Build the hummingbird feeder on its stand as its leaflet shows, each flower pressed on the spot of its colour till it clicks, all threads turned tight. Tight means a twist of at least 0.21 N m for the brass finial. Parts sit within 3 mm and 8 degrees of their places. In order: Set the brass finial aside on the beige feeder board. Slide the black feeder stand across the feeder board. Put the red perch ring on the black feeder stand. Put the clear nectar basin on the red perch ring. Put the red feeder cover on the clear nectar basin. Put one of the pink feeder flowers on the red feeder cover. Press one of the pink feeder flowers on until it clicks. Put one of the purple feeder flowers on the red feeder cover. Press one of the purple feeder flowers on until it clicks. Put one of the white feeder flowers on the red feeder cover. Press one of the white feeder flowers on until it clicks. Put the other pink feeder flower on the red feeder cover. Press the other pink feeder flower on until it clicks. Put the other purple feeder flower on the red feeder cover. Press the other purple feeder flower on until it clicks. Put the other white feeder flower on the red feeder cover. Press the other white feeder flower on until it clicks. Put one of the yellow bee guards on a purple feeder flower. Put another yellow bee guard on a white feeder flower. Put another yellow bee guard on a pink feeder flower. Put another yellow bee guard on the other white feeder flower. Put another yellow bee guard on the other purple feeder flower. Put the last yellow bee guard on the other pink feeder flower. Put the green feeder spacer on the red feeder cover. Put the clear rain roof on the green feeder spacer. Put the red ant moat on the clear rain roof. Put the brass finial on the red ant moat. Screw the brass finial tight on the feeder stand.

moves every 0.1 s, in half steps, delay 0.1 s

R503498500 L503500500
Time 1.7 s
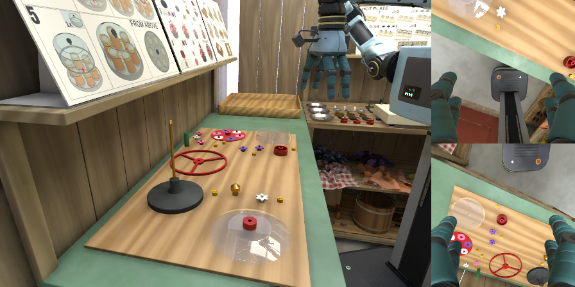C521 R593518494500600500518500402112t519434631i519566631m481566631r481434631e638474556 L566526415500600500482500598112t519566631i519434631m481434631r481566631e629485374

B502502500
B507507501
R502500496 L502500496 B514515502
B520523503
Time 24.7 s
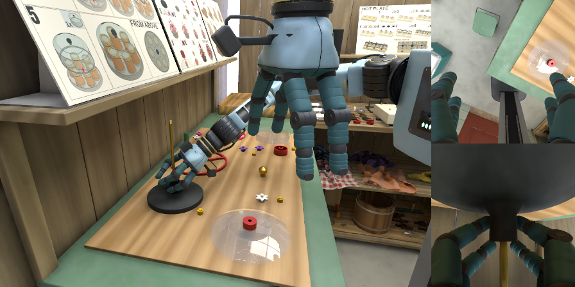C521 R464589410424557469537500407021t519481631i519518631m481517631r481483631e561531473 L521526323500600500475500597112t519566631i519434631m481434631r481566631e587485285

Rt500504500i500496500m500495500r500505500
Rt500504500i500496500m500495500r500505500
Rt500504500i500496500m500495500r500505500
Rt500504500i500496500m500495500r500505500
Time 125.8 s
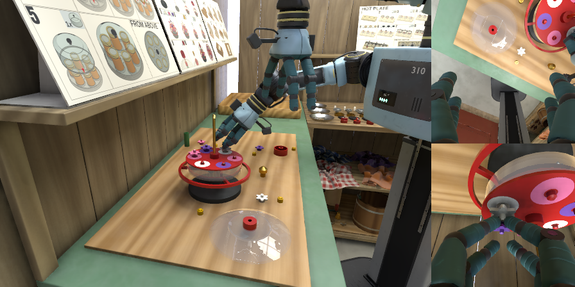C521 R503568436433574502496500400005t518489631i519510630m481513631r481488631e560538507 L537526389500600500475500597112t519566631i519434631m481434631r481566631e602486352

R501440528501494501500t500483499i500530499
R500446562501490501500t500494499i500507498m500510500
R494462595500488500500t500502500i500494499e529478592
R487488620500486500500t500504500i500489499e546484614
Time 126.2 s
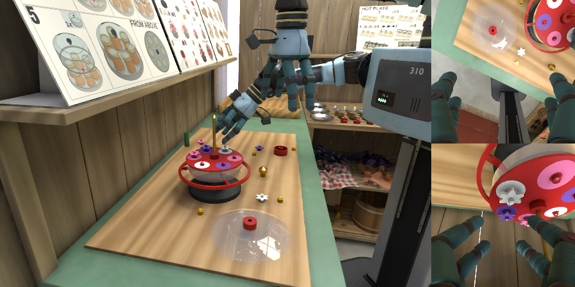C521 R503562439433574501498500400054t519468631i519539632m481526631r481475631e561535512 L536527389500600500475500597112t519566631i519434631m481434631r481566631e602486351

R482504632500486500500e559486616
R480518636500486500500e570490614
R480522636500486500500e579486609
R482530635500486500500i500499500
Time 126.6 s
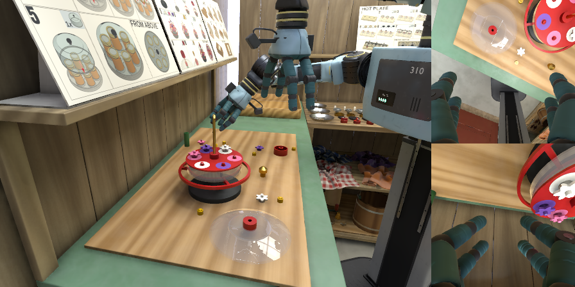C521 R500560461433574495507500400041t519472631i519529631m481528631r481472631e570533531 L536526389500600500475500597112t519566631i519434631m481434631r481566631e602486351

R483536634500486500500
R485542632500486500500
R485546629500486500500
R483552628500486500500
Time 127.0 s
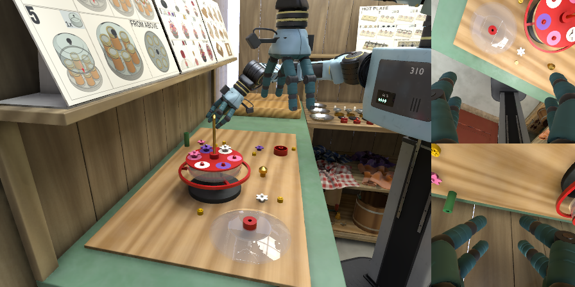C521 R497566483434574489516500401040t519472631i519528631m481528631r481472631e584530546 L536526389500600500475500597112t519566631i519434631m481434631r481566631e602486351

R482556627500488500500
R478562622501488501500
R477566615501488501500
R472568598501490501500
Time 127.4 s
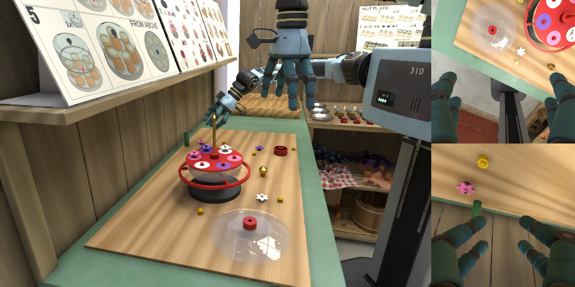C521 R493576504435574484524499403039t519472631i519528631m481528631r481472631e594527553 L536526389500600500475500597112t519566631i519434631m481434631r481566631e602486351

R468566575501490501500
R468556545
R473542521501496499500
R484524506
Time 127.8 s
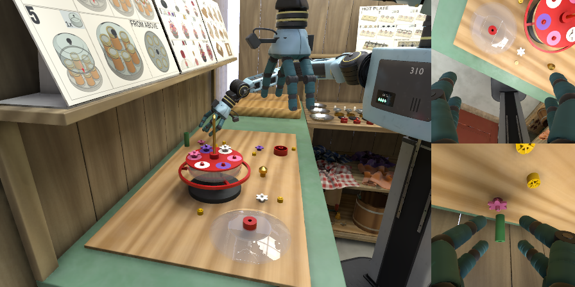C521 R488587518436574480530500405039t519472631i519528631m481528631r481472631e594529553 L536526389500600500475500597112t519566631i519434631m481434631r481566631e602486351

hold
R500502497
hold
hold
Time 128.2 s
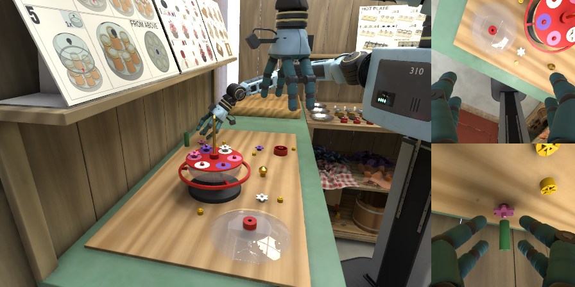C521 R486590519436575480530500405039t519472631i519528631m481528631r481472631e592531552 L536526389500600500475500597112t519566631i519434631m481434631r481566631e602486351

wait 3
R503496497
hold
hold
R492508494
R483520491
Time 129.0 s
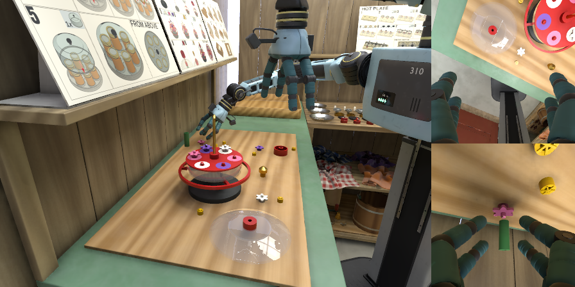C521 R486590519436575480530500405039t519472631i519528631m481528631r481472631e592531552 L536526389500600500475500597112t519566631i519434631m481434631r481566631e602486351

R479528489
R481526490
R483520493
R488514495
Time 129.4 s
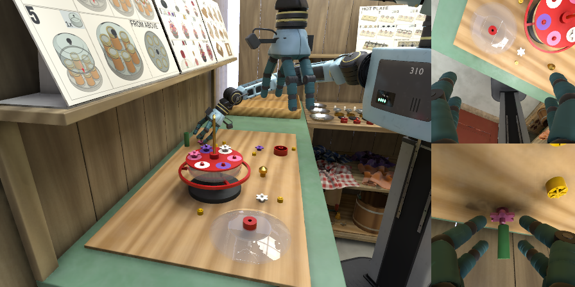C521 R482594518437575480530500405039t519472631i519528631m481528631r481472631e589534549 L536526389500600500475500597112t519566631i519434631m481434631r481566631e602486351

R493508495
hold
hold
hold
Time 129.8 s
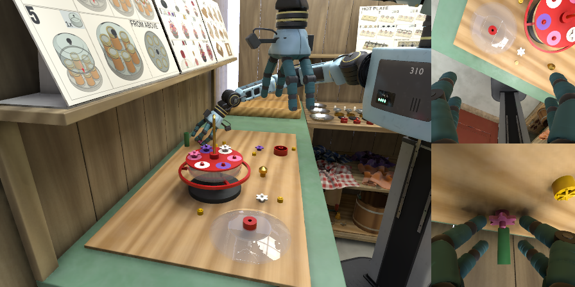C521 R480596517436575480530500405039t519472631i519528631m481528631r481472631e587535548 L536526389500600500475500597112t519566631i519434631m481434631r481566631e602486351

Rt500506500i500494500m500494500r500506500
Rt500512500i500488500m500488500r500512500
Rt500512500m500488500r500512500
Rt500501499i500498499m500498499r500502499
Rt500503498i500493497m500497498r500503498
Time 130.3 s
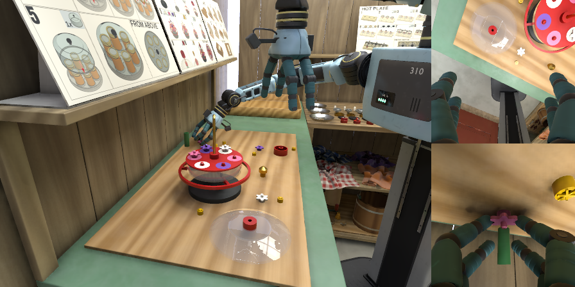C521 R480596517436575480530500405028t519479632i519523632m481518631r481482631e587535548 L536526389500600500475500597112t519566631i519434631m481434631r481566631e602486351

Rt500506497i500487496m500494497r500506497
Rt500508497i500487496m500492497r500509497
R504492499t500510497i500486496m500492497r500509497
R504488499i500486496
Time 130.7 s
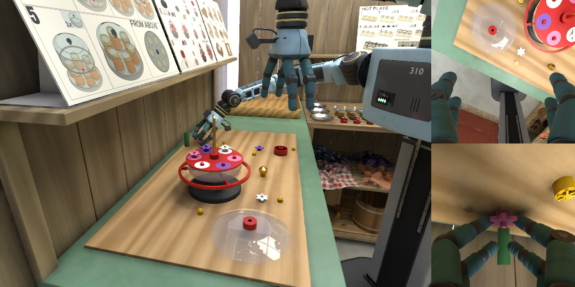C521 R480596517436575480530500405027t519479631i519522631m481512628r481488628e587535548 L536526389500600500475500597112t519566631i519434631m481434631r481566631e602486351

R501480499
R501474499m500499500r500501500
R501466499e500482503
R501462499e500482503
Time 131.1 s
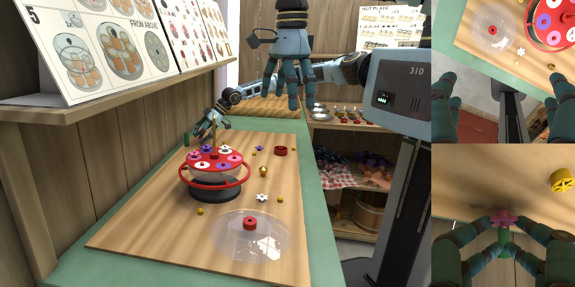C521 R480593517436575480530500405026t519480631i519522631m481509627r481492627e587535548 L536526389500600500475500597112t519566631i519434631m481434631r481566631e602486351

R503472500e499486501
R504484499e500498500
hold
hold
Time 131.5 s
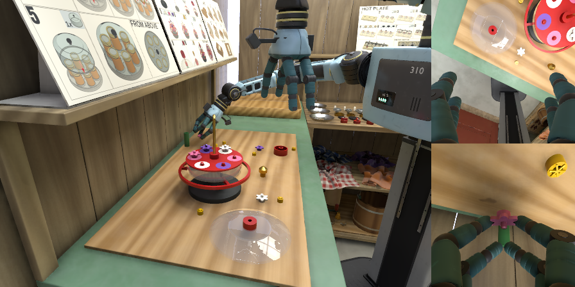C521 R480589517436575480530500405026t519480631i519522631m481509627r481491627e588532549 L536526389500600500475500597112t519566631i519434631m481434631r481566631e602486351

R501498499
hold
R505488490499496501500
R510468478500492500500
R521452454500486500500
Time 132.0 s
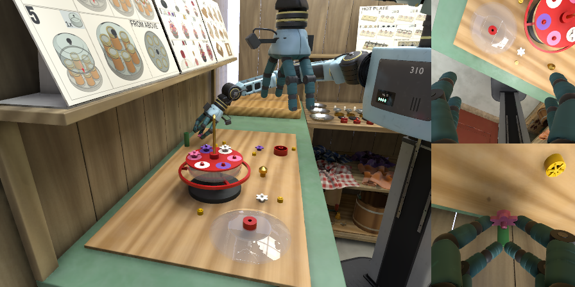C521 R481589517437574479531500405026t519480631i519522631m481509627r481491627e588532549 L536526389500600500475500597112t519566631i519434631m481434631r481566631e602486351

R532444425500482500500
R544446399500478500500
R550450385500478500500
R553454380500476500500
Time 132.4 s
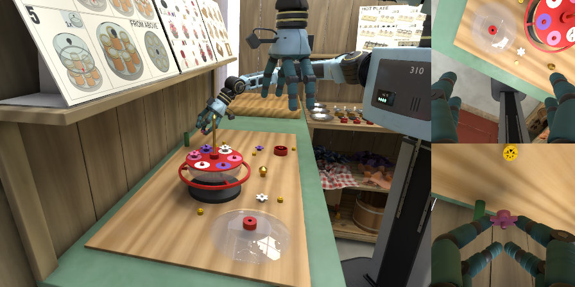C521 R485581507438574474539500408026t519480631i519522631m481509627r481491627e589530550 L536526389500600500475500597112t519566631i519434631m481434631r481566631e602486351

R553456377500476500500
R555456375499474499500
R555452375499474499500
R555450378499472499500
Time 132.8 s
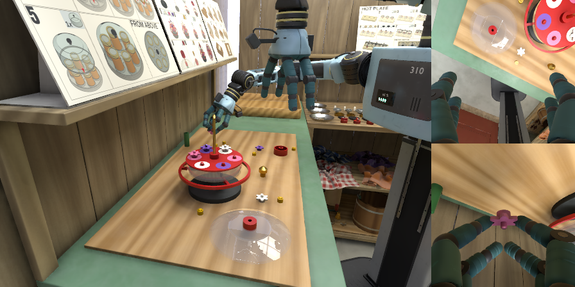C521 R494573484443575465552500415026t519480631i519522631m481509627r481492627e588530549 L536526389500600500475500597112t519566631i519434631m481434631r481566631e602486351

R552448378500470500500e466502474
R549450378500468500500e458502465
R546452375500468500500e451504458
R541462372499470499500e445506448
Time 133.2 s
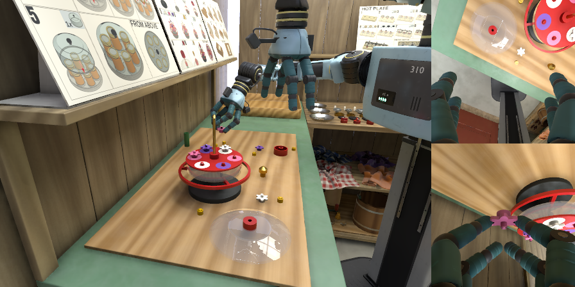C521 R502565464450575456566500425026t519480631i519522631m481509627r481492627e582530545 L536526389500600500475500597112t519566631i519434631m481434631r481566631e602485351

R538472369499472499500
R533482366499476499500
R528494364499478501500
R521506371499482501500
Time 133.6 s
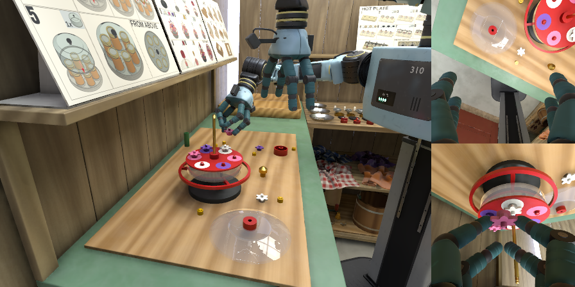C521 R508560442458575449577499436026t519480631i519522631m481509627r481492627e573532535 L536526389500600500475500597112t519566631i519434631m481434631r481566631e602485351

R516520386499484501500t500508498i500485495
R510526413500488500500
R505530439500490500500
R502526466
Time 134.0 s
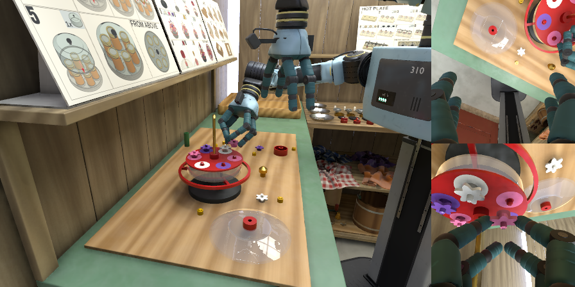C521 R510563424463575445582499443026t519479631i519522631m481509627r481492627e565535522 L536526389500600500475500597112t519566631i519434631m481434631r481566631e602485351

hold
hold
R501500499499500501500
hold
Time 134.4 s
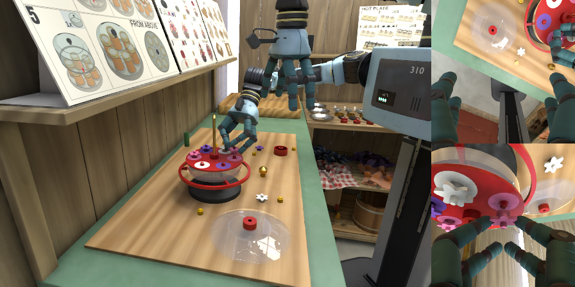C521 R510566421464575445583499444026t519479631i519522631m481509627r481492627e564536519 L536526389500600500475500597112t519566631i519434631m481434631r481566631e602485351

hold
R503506500500502500500
R504514499501504501500
R504520499
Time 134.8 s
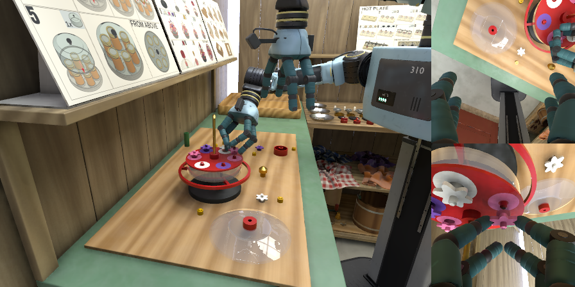C521 R510567420463575444583499444026t519479631i519522631m481509627r481492627e564537519 L536526389500600500475500597112t519566631i519434631m481434631r481566631e602485351

R504520499
hold
Rt500506499i500489497
Rt500502499i500496499
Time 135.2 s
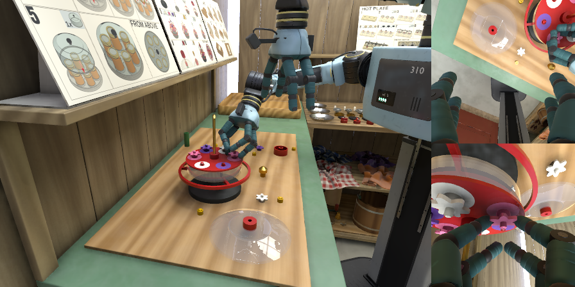C521 R510570420462575445582500443026t519479631i519522631m481509627r481492627e564538519 L536526389500600500475500597112t519566631i519434631m481434631r481566631e602485351

Rt500499500i500501500m500501500r500499500
Rt500497500i500503500m500503500r500497500
Rt500495500i500505500m500506501r500494501
Rt500494500i500507500m500512503r500487503
Rt500497500i500503500m500513503r500486503
